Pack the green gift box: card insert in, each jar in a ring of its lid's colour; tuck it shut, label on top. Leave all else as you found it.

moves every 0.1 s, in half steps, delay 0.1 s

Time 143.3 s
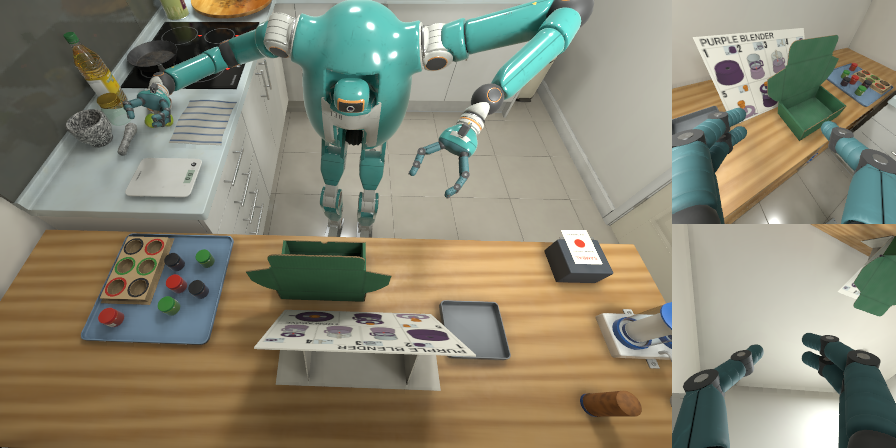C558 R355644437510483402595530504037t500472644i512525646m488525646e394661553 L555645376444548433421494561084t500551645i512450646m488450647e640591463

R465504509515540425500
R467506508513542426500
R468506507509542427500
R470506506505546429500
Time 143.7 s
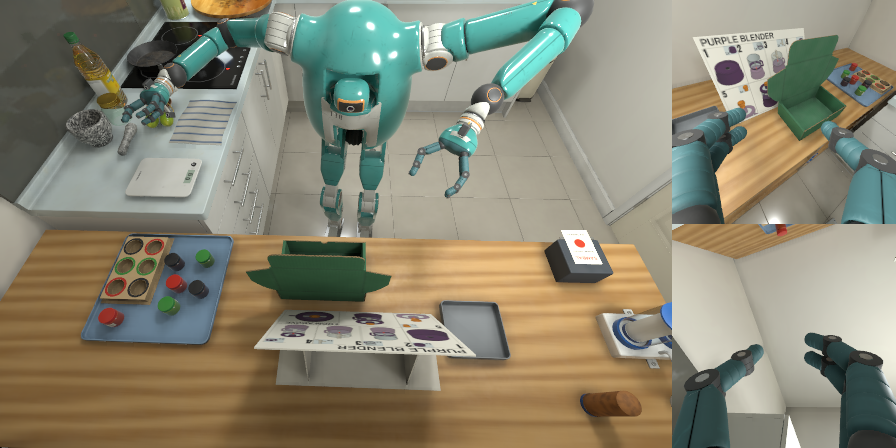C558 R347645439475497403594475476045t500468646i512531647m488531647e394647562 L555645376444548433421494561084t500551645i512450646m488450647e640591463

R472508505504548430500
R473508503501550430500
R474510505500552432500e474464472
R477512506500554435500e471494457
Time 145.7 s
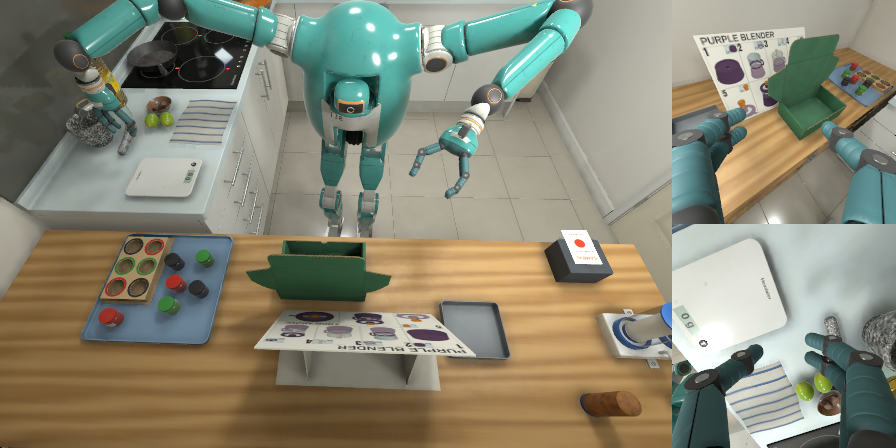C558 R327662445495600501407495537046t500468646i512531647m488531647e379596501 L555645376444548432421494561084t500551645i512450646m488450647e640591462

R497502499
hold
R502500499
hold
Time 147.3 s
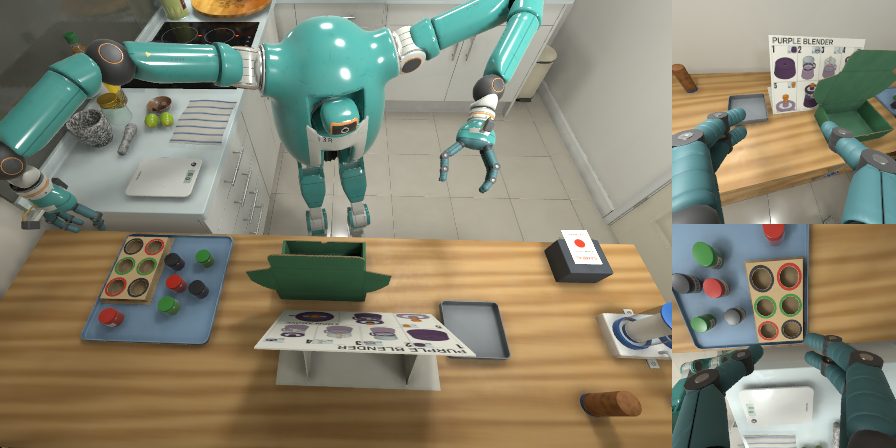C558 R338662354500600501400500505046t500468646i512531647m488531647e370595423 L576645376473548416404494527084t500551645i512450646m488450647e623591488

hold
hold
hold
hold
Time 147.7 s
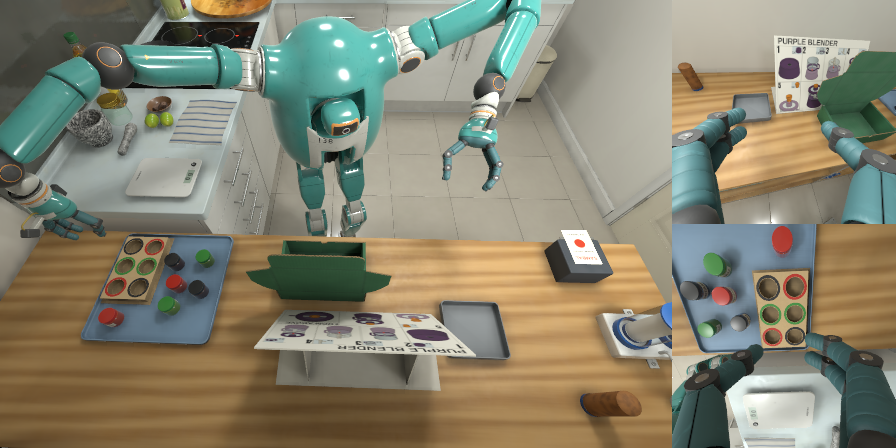C558 R339662351500600500400500503046t500468646i512531647m488531647e370595418 L577645377474547416404494526084t500551645i512450646m488450647e621590489

hold
hold
hold
hold
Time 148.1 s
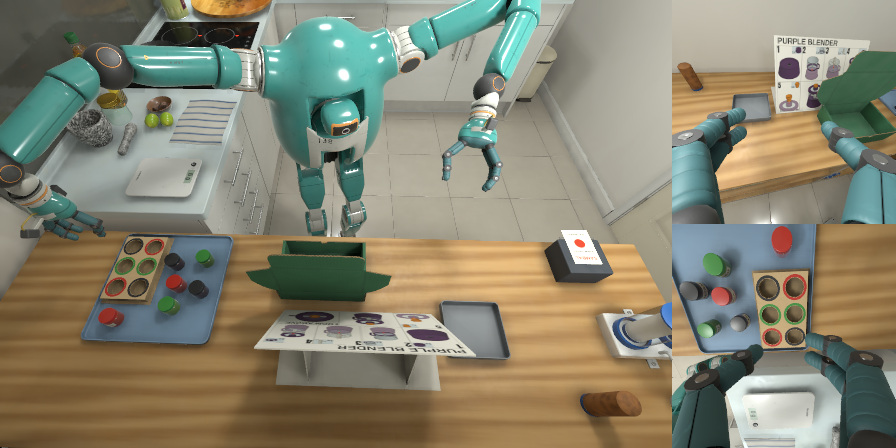C558 R339662351500600500400500503046t500468646i512531647m488531647e370595418 L577645377474548416404494526084t500551645i512450646m488450647e621590489

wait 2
R498500501
R495498503
R487496506498502501500
R481494511498504504500
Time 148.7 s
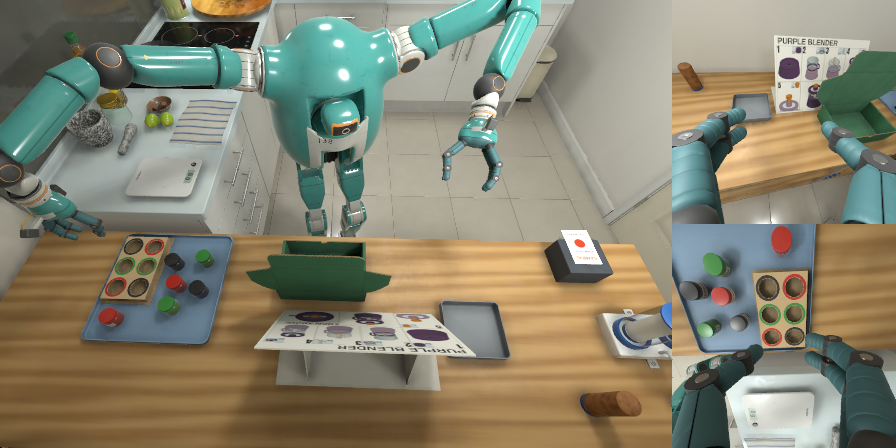C558 R339662351500600500400500503046t500468646i512531647m488531647e370595418 L577645377474548416404494526084t500551645i512450646m488450647e621590489

R474494515498506504500
R468496521498508504500e485500517
R463500524498508504500e483502521
R463504524497508502500e480508523
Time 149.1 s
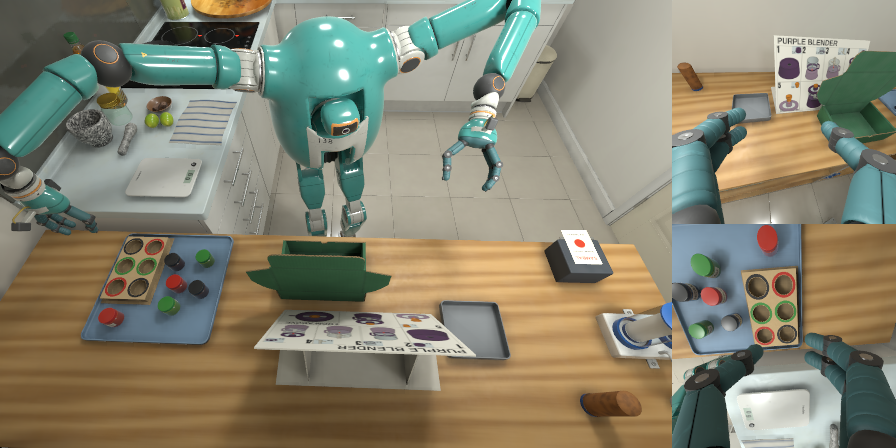C558 R333661354497600499400497508046t500468646i512531647m488531647e367596422 L577645377474548416404494526084t500551645i512450646m488450647e621590489

R463510527498508501500e477514523
R463516527498508501500e478518524
R467526527498508501500
R472536523500506500500e478528522
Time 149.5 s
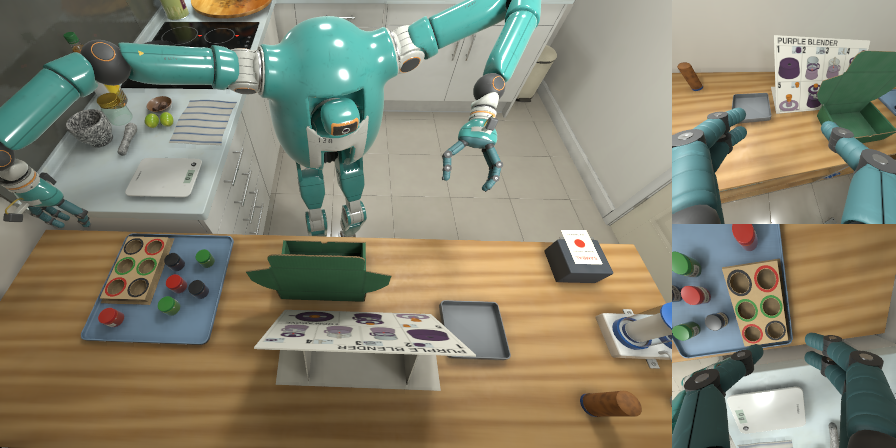C558 R325663360496600497401497514046t500468646i512531647m488531647e363599427 L577645377474548416404494526084t500551645i512450646m488450647e621590489

R481544518500506500500e480532516
R491550511502504499500e482538512
R501554504501502497500e483540507
R509560496502500496500e487544499
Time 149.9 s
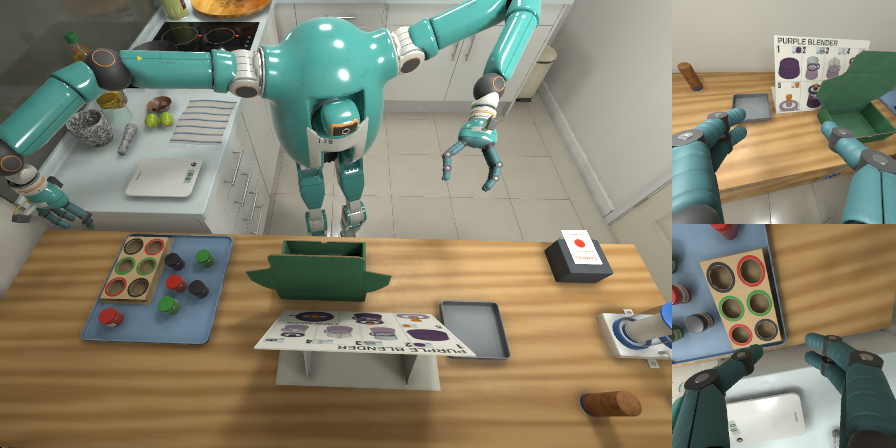C558 R321672364496600497402497518046t500468646i512531647m488531647e359606431 L577645377474548416404494526084t500551645i512450646m488450647e621591489

R517560489502496496500e491546494
R527558482502494496500e495544489
R533554478502494499500e500540486
R537548473502492499500e504538481
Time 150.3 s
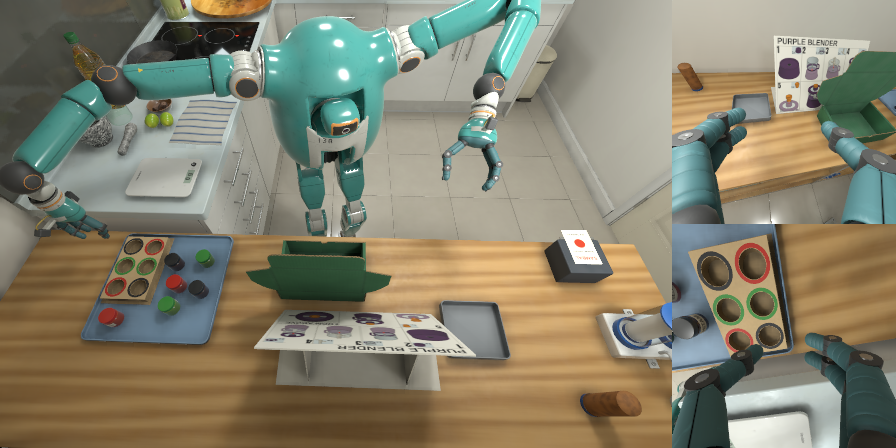C558 R325685362499600499401500516046t500468646i512531647m488531647e357616430 L577645377474548416404494526084t500551645i512450646m488450647e621590489

R539542469502492499500e507534478
R538536467500492500500e507528478
R536530471500492500500e508524483
R534524475500492500500e507518481
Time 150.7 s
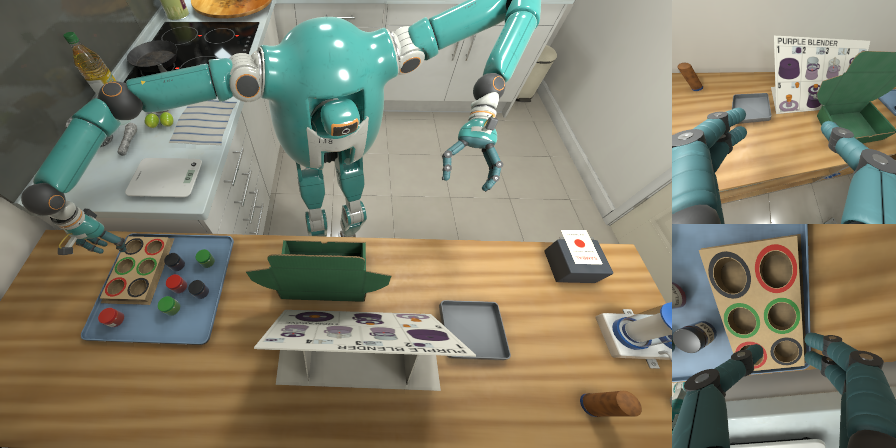C558 R333695356500600500400500510046t500468646i512531647m488531647e358623425 L577645377474548416404494526084t500551645i512450646m488450647e621591489

R529516478500494500500e507512486
R520512484500496500500e506512487
R512506489e504506495
R505504497500498500500
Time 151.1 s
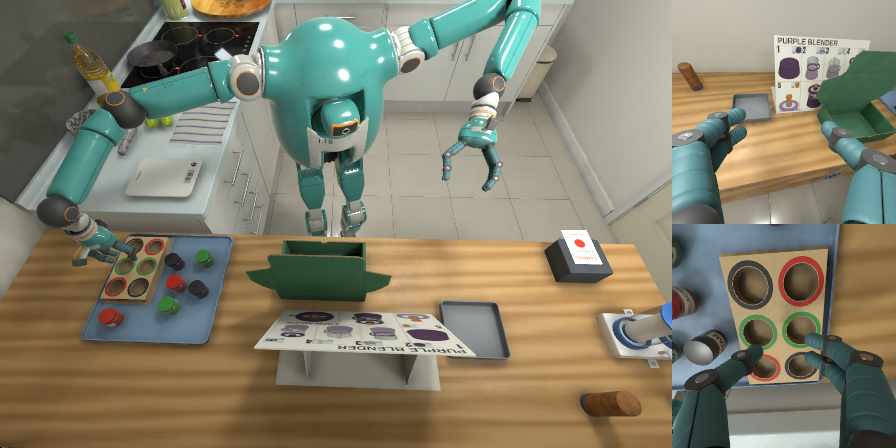C558 R339699351500600500400500505046t500468646i512531647m488531647e359627422 L577645377474548416404494526084t500551645i512450646m488450647e621591489

hold
R500500500
hold
hold
R500514500
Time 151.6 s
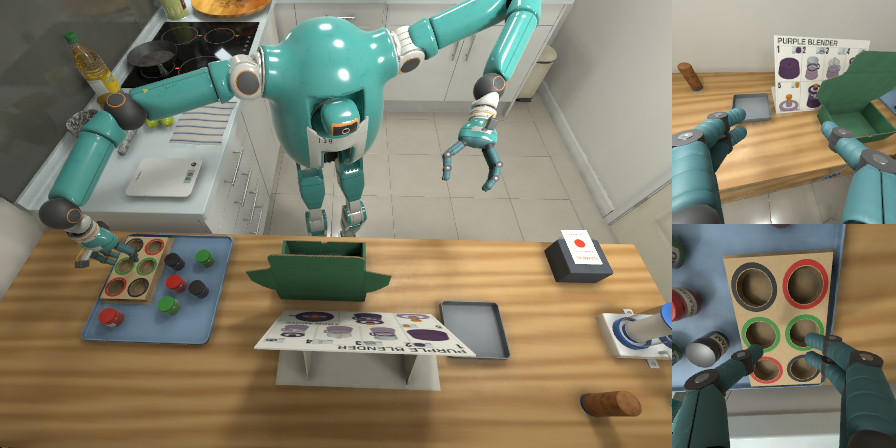C558 R340699350500600500400500504046t500468646i512531647m488531647e359627421 L577645377474548416404494526084t500551645i512450646m488450647e621590489

R500532500
R501544502499500498500
R501544502
R501536502
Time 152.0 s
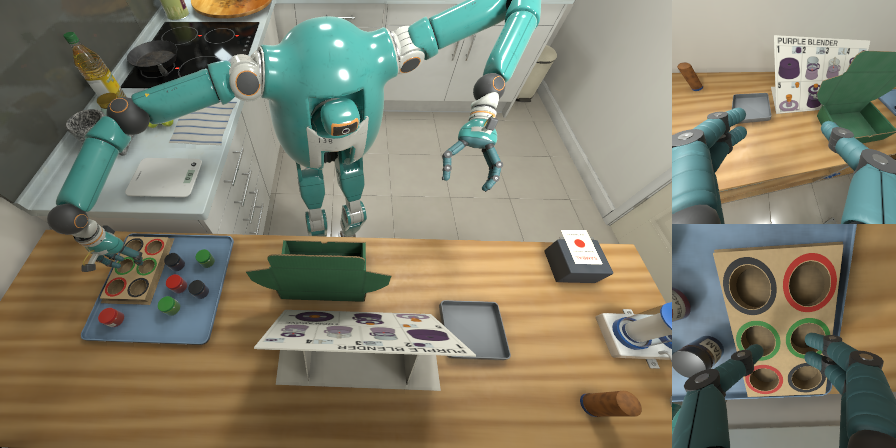C558 R340706351501600500400501504046t500468646i512531647m488531647e360630421 L577645377474548416404494526084t500551645i512450646m488450647e621590489

R500530500
R500526500
R502524499
R500516500
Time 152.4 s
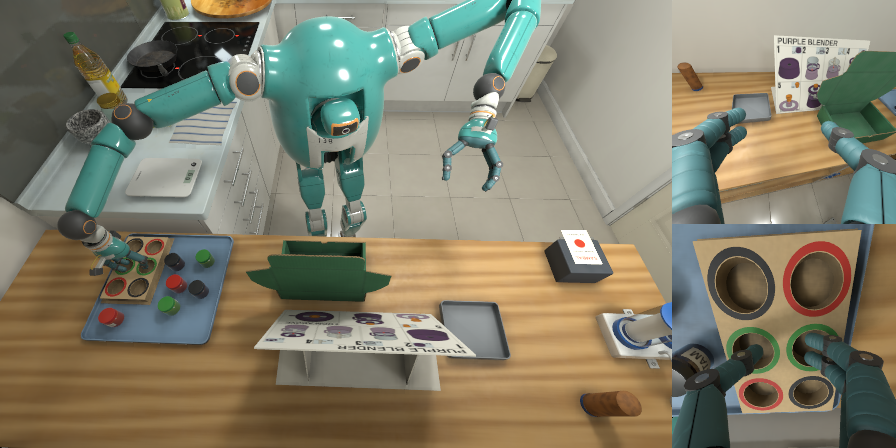C558 R340713351501600500400501504046t500468646i512531647m488531647e360635420 L577645377474548416404494526084t500551645i512450646m488450647e621590489

R500506500
hold
R500500500
Rt500502500i500498500m500498500
Rt500510500i500490500m500490500
Rt500512500i500488500m500488500
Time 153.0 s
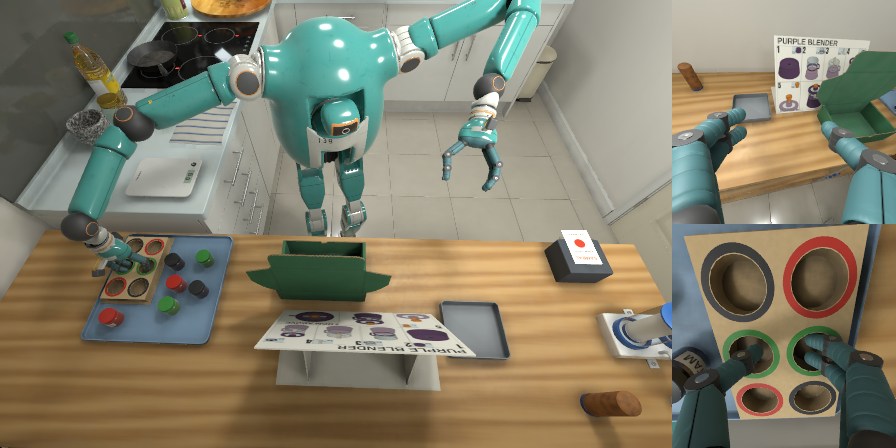C558 R340714351500600500400500504045t500468646i512531647m488531647e360636420 L577645377474548416404494526084t500551645i512450646m488450647e621590489

Rt500512500i500488500m500488500
Rt500503499i500498499m500498499
Rt500501500i500499500m500499500
Rt500503499i500498499m500498499
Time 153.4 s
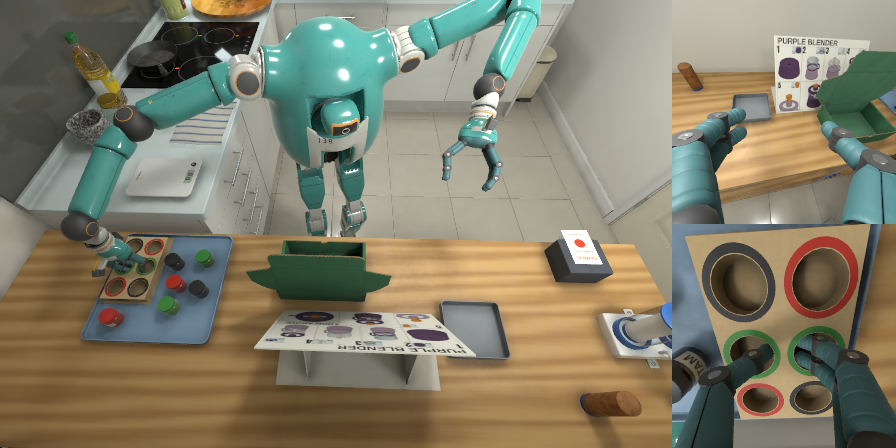C558 R340714351500600500400500504022t500480645i512519646m488519646e360636420 L577645377474548416404494526084t500551645i512450646m488450647e621590489

Rt500508498i500494499m500494499
Rt500512495i500490497m500490497
Rt500512495i500490497m500490497
Rt500511496
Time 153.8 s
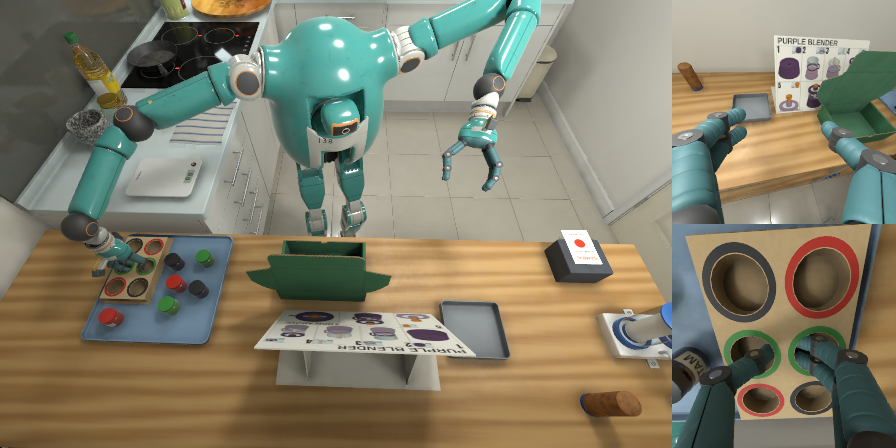C558 R340714351500600500400500504017t500483644i512517646m488517646e360636420 L577645377474548416404494526084t500551645i512450646m488450647e621590489

R500482500 L501502502507494510500
R500458500 L502506503514484524500
R500438500 L504508507522472540500
R503430501500498500500 L505514511531462554500
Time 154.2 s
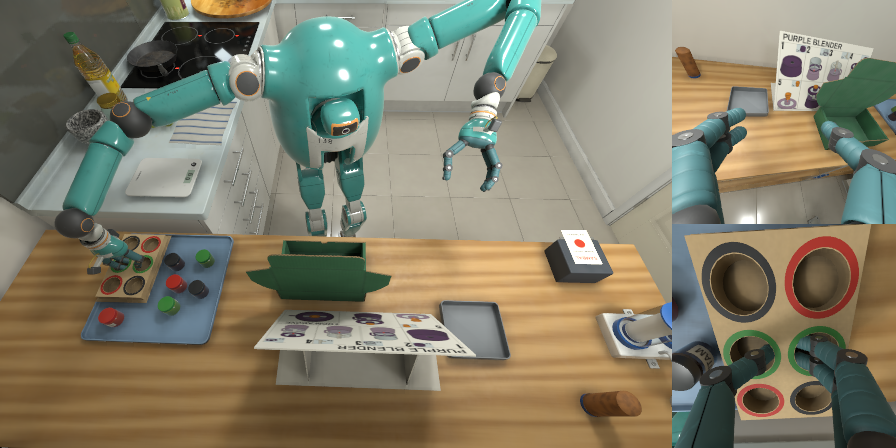C558 R340708351500600500400500504016t500483645i512517646m488517646e360633421 L577646377475550417403480517084t500551645i512450646m488450647e621589489

R524436503500490500500 L505514511536460560500
R553452508500482500500 L506514508534460561500
R580464511500472500500 L506510506533458564500e496494498
R604468515502464499500 L504508507534456569500e513522506
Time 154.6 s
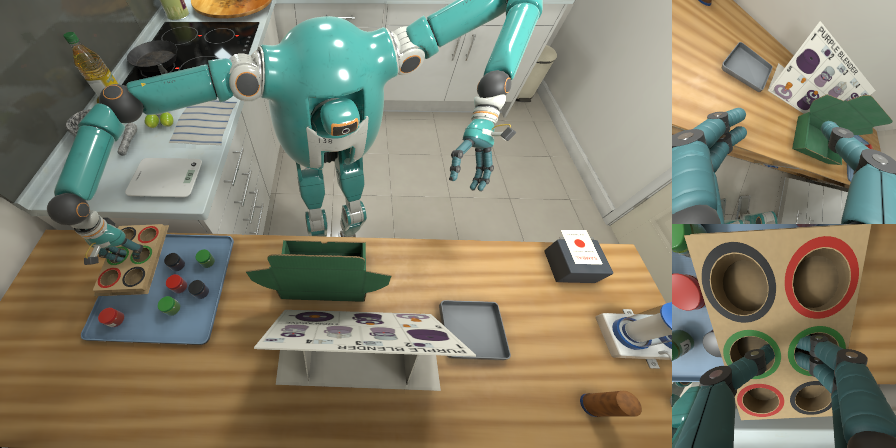C558 R348696352500600499400500494016t500483645i512517646m488517646e358623424 L579649379474559424423440480084t500551645i512450646m488450647e618584488

R619468516502458499500 L503504508533456571500
R622466517500456500500 L500502507530454574500
R622468517502456499500 L499500506528454575500
R621468515502458499500 L498496504527456576500
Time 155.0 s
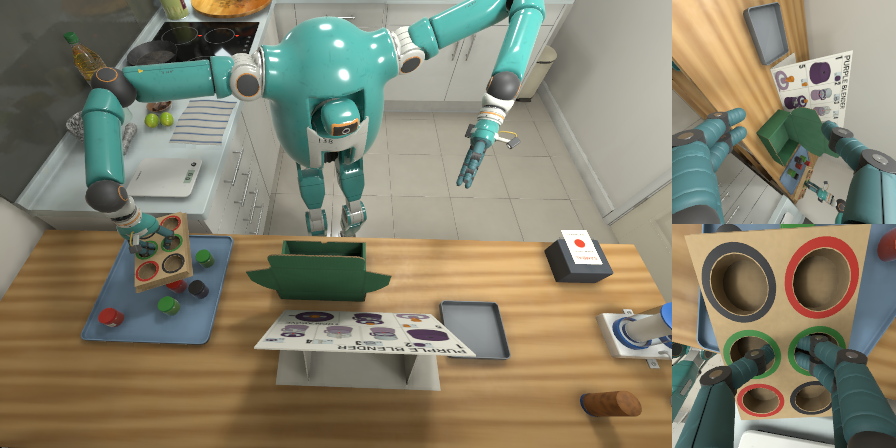C558 R374689355499600499407499464016t500483645i512517646m488517646e358614427 L579650381466561428476421444084t500551645i512450646m488450647e621590490

R623468514501458497500 L498494501525456577500
R624468516502456499500e509526470 L497494499522456576500
R622468517502456499500e515538458 L496494498522458576500
R621468515500456500500e522548447 L496494498522458579500e507522510
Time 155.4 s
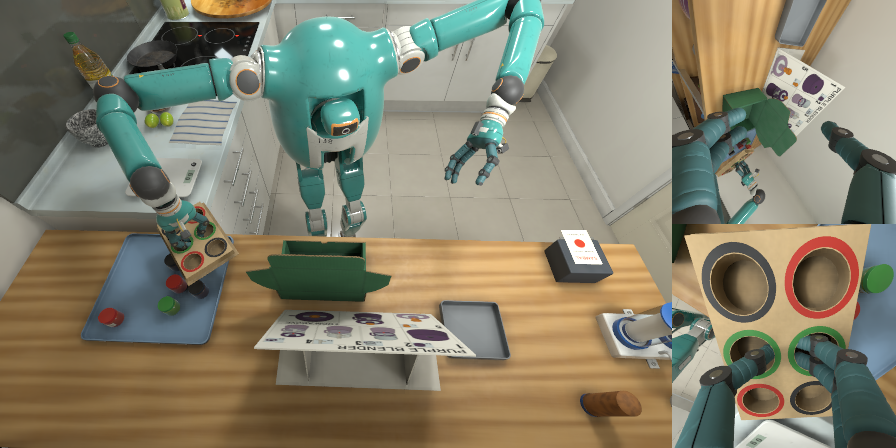C558 R401682359499600500424499435016t500483645i512517646m488517646e359617422 L578648381457551426540438433084t500551645i512450646m488450647e624596493

R607472513500462500500 L498494497521464570500
R582480508502472499500 L499496498516474552500
R562492507502478499500 L498500497511480541500
R555492504501480497500 L496498498510482537500
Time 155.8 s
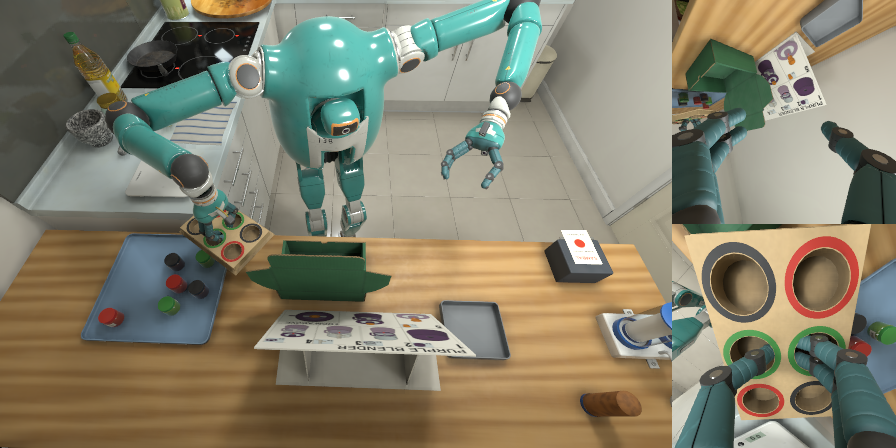C558 R422677361499600500443499418016t500483645i512517646m488517646e365627411 L578647380453540421577475441084t500551645i512450646m488450647e625599494

R554492502501482497500 L496498498509482535500
R549498501500484500500 L498498497508484533500e500504500
R545504499500484500500 L499500496507486529500
R543504495500484500500 L498498497508486530500
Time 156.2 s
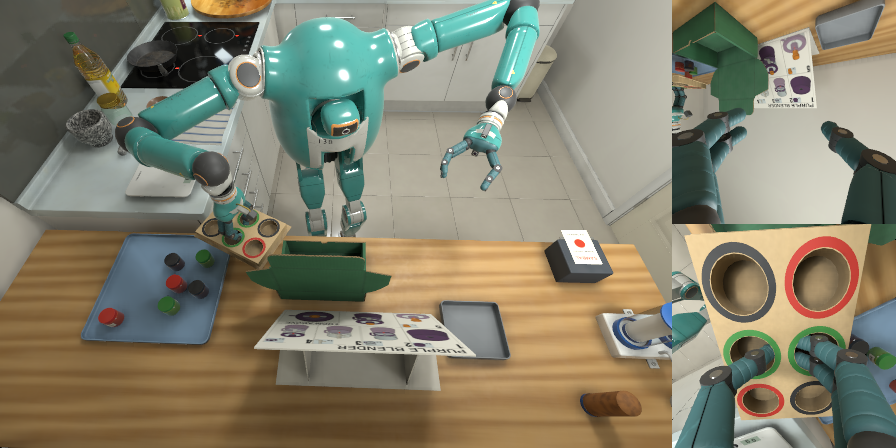C558 R433676362500600500454499411016t500483645i512517646m488517646e371632403 L577646380454534418587497450084t500551645i512450646m488450647e625601494

R541512497502486499500e527504472 L498504497510486532500e498498494
R541508497500486500500e525494476 L498502497508488530500
R543504493497484499500e529500476 L499498496510486532500
R554524490500480500500 L499508496515480540500
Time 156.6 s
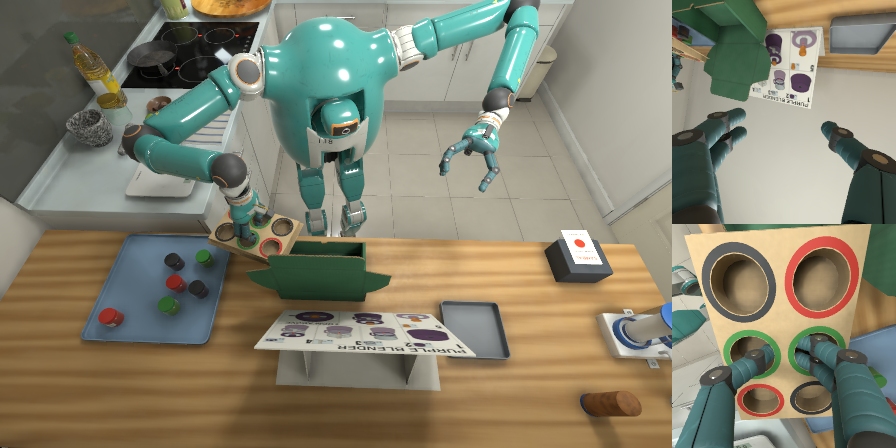C558 R442677360500600499465499406016t500483645i512517646m488517646e377633397 L576646379454530416589520459084t500551645i512450646m488450647e625600494

R562532485502478499500 L496506493517478547500
R568532483500476500500 L496504493516478552500
R578538479500476500500 L494508494520476562500e496492483
R587542475499474498500 L488512493527472573500e494492477
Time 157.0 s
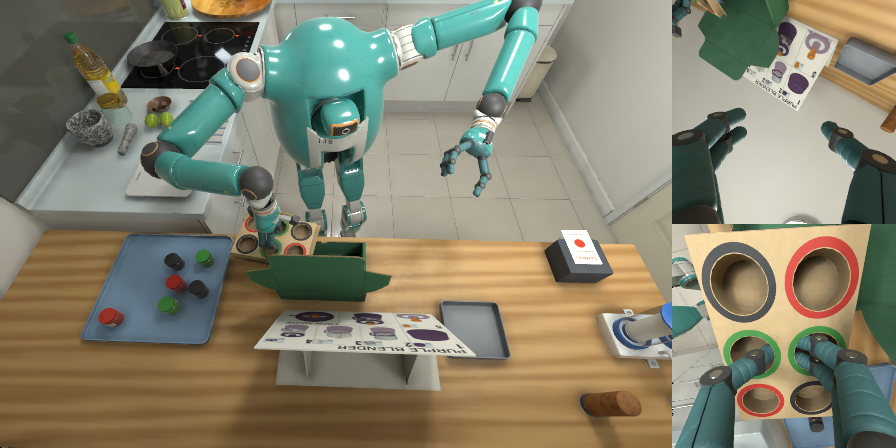C558 R456684357499600500482500402016t500483645i512517646m488517646e388639389 L576647378458524412580555477084t500551645i512450646m488450647e624599491

R583536476499480498500 L483518492533470579500e493488468
R570522479500488500500 L480520492535474580500e490486463
R565514483500492500500 L473522492537478581500e489484462
R564510484 L468526492542480580500e484486455
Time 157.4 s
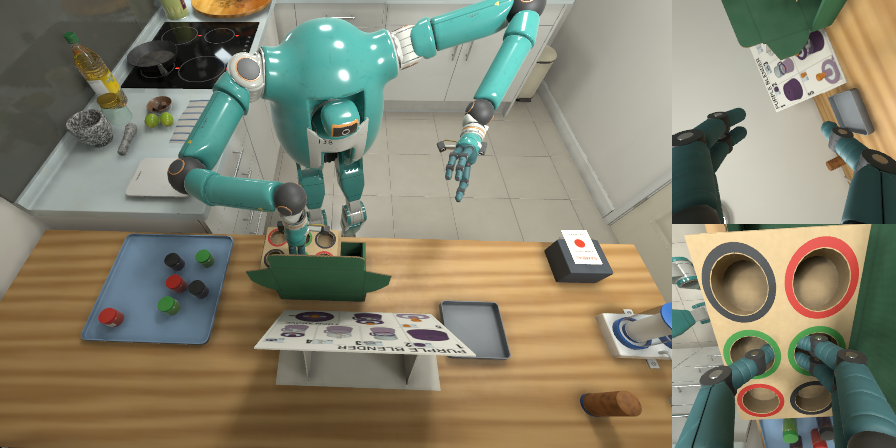C558 R473691352499600501494501400016t500483645i512517646m488517646e403645381 L572651376462523410536593509084t500551645i512450646m488450647e623596484

R557506484 L464528493543484579500e486486454
R548502485497500499500 L461528495545488578500e482484452
R528508495 L453532498547494574500e487496456
R511500498 L451526499546500568500e495510467
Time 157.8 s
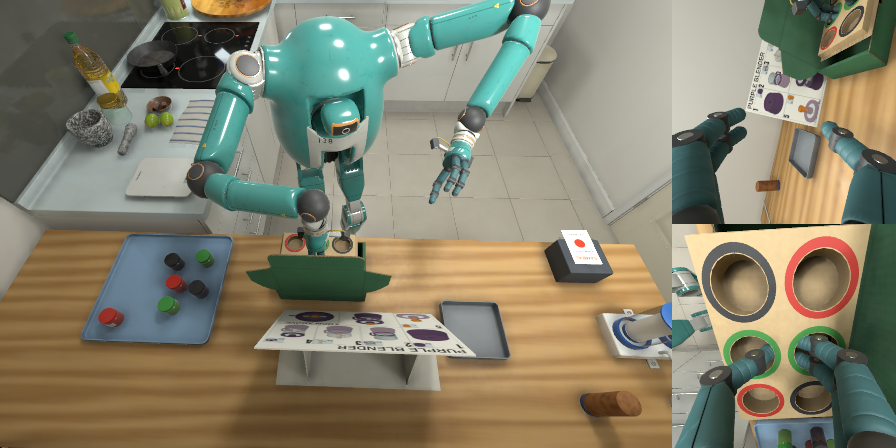C558 R485692349499600500496500400016t500483645i512517646m488517646e416645378 L563658375456529415478588542084t500551645i512450646m488450647e620593474

L452526501543504560500
L455518501540506553500e492508467
L458516502538508549500e482494455
L455514501536510550500e476494446
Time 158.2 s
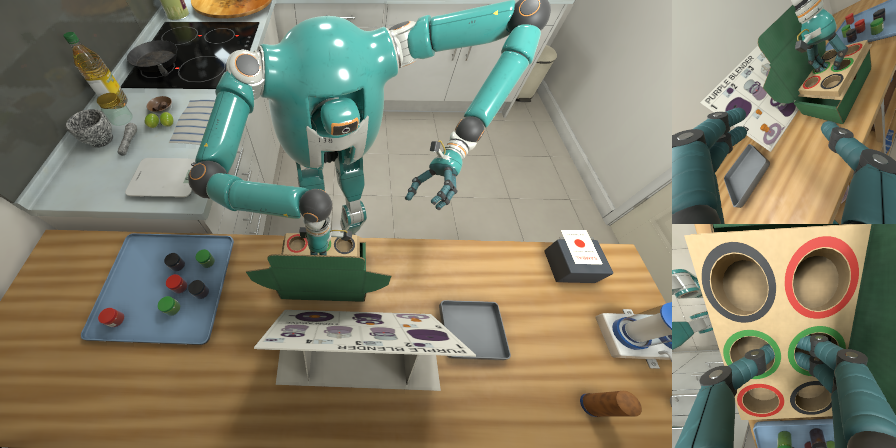C558 R485692349499600500496500400016t500483645i512517646m488517646e417645378 L553663375440531427448555566084t500551645i512450646m488450647e618595466

L449512503539516551500e469494439
L448512506541520550500
L457512507535518542500
L468510507526512531500e487518466
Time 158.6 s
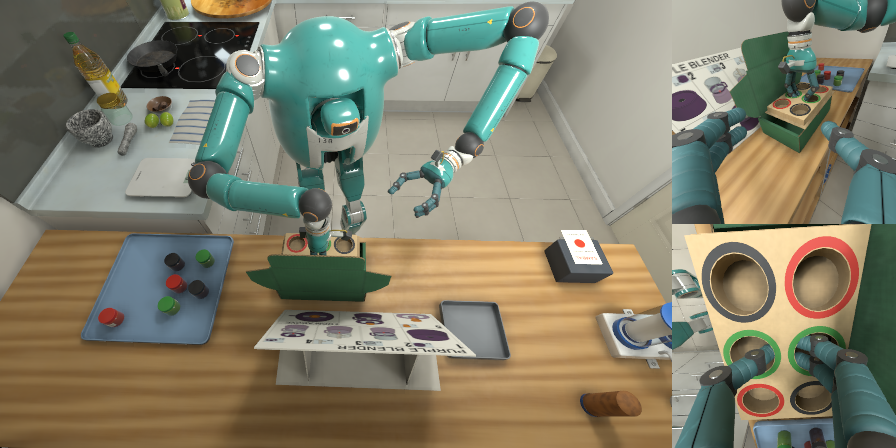C558 R485692349500600500496499400016t500483645i512517646m488517646e417645378 L542665376421525444445513583084t500551645i512450646m488450647e612594454

L485504503514506517500e498516487
L496500501
hold
hold
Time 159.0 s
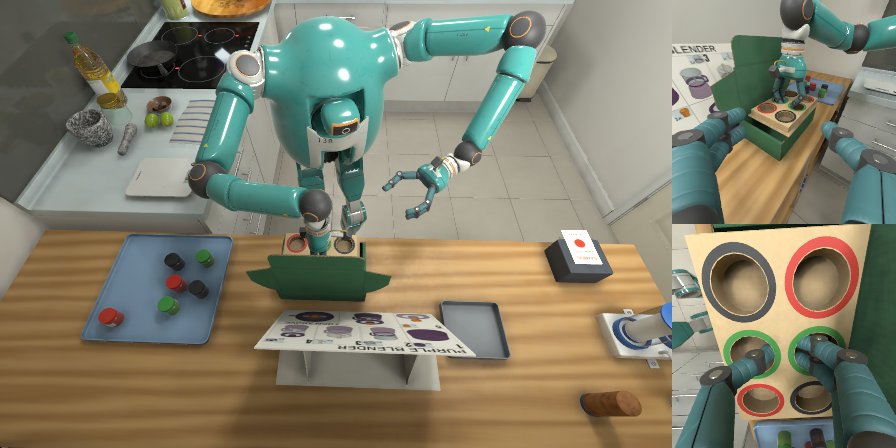C558 R485692349500600500496500400016t500483645i512517646m488517646e417645378 L538666377417521449448500585084t500551645i512450646m488450647e610596449

hold
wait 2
R503502491
R508506483
R509510482498500501500
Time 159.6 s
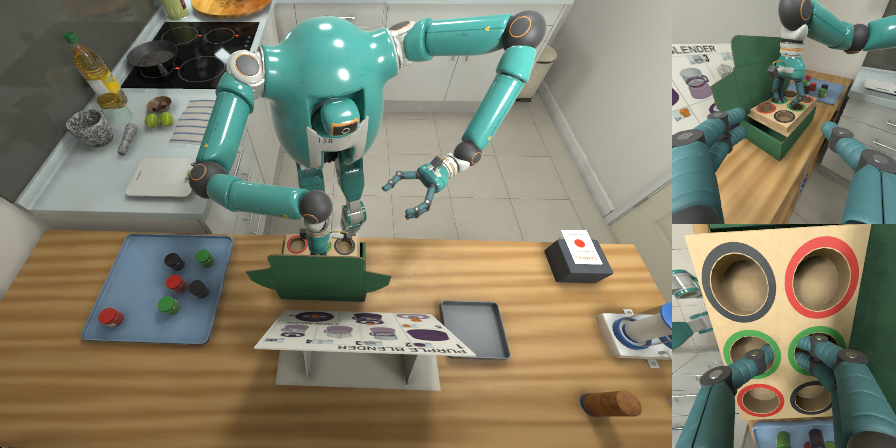C558 R486693348500600500496500400016t500483645i512517646m488517646e417645378 L538666377417521449448500585084t500551645i512450646m488450647e610596449

R506514487
R503518493
R502520499
R501522502
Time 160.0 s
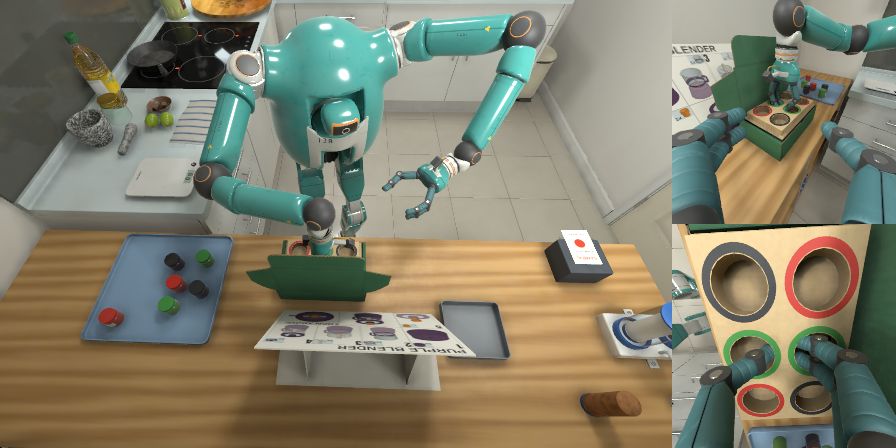C558 R487696346499600499496499400016t500483645i512517646m488517646e420646378 L538666377417521449448500585084t500551645i512450646m488450647e610596449

R500524500
R500534500
R500544500
R498548501
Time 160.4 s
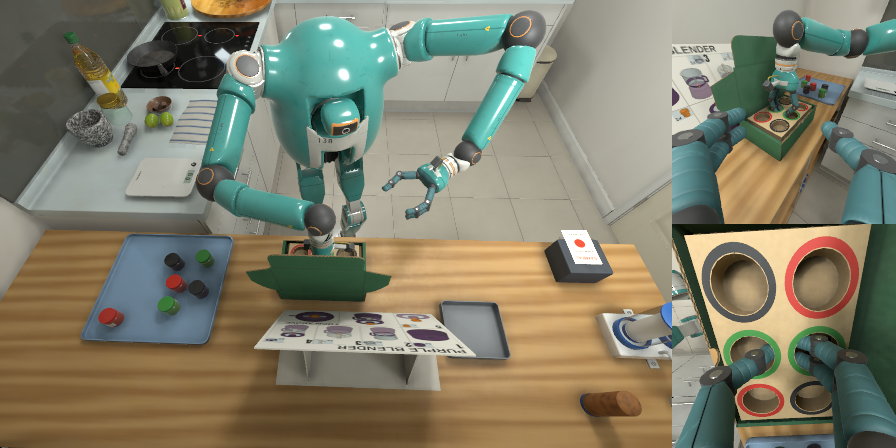C558 R487703346499600499496499400016t500483645i512517646m488517646e420649378 L538666377417521449448500585084t500551645i512450646m488450647e610596449

R500544500
R500536500
R500526500
R500520500
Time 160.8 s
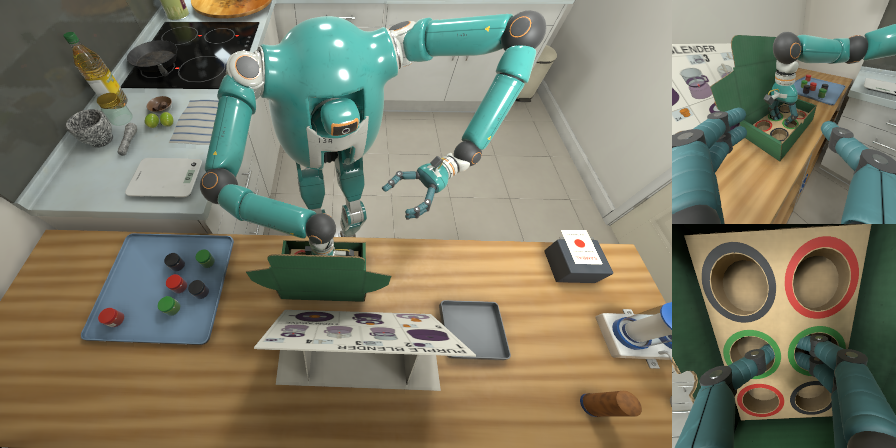C558 R487711346499600499496499400016t500483645i512517646m488517646e420654380 L538666377417521449448500585084t500551645i512450646m488450647e610596449

R500518500
R500512500
hold
hold
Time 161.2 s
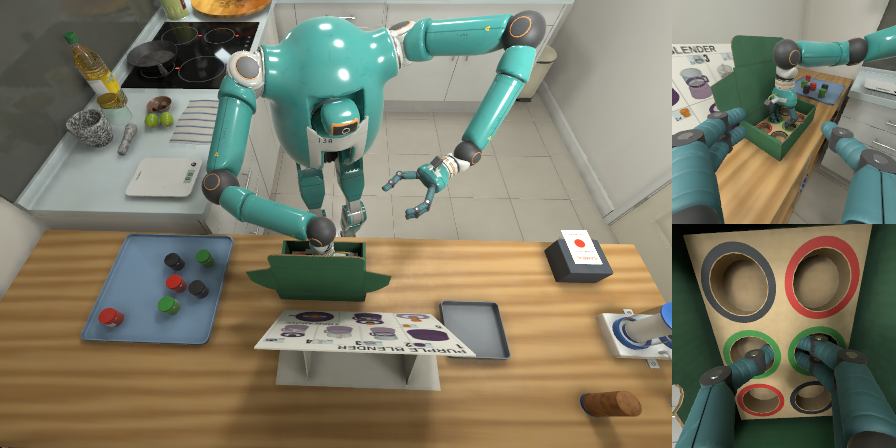C558 R487714346499600499496499400016t500483645i512517646m488517646e421655381 L538666377417521449448500585084t500551645i512450646m488450647e610596449

Rt500505499i500495499m500495499
Rt500499500i500499500m500499500
Rt500499500i500501500m500501500
Rt500498500i500503500m500503500
Rt500497500i500504500m500504500
Rt500491500i500508500m500508500
Rt500488500i500511500m500511500
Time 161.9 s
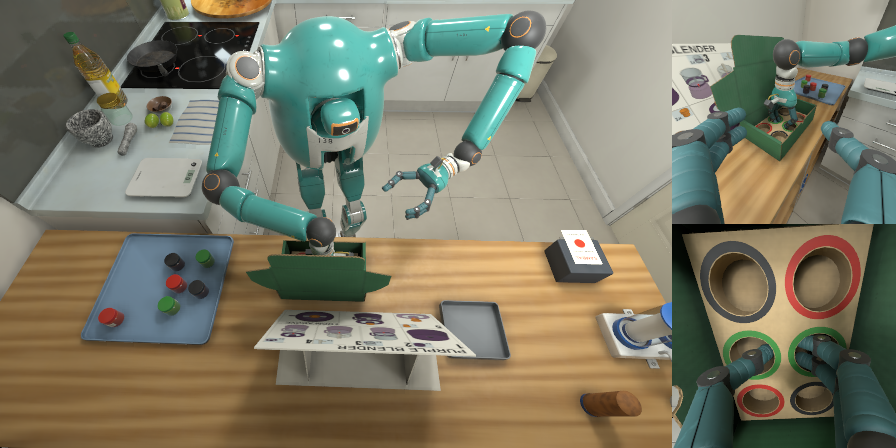C558 R487715346499600499496499400024t500480645i512520646m488520646e421655381 L538666377417521449448500585084t500551645i512450646m488450647e610596449

Rt500490500
Ri500506500m500506500
hold
Rt500499500
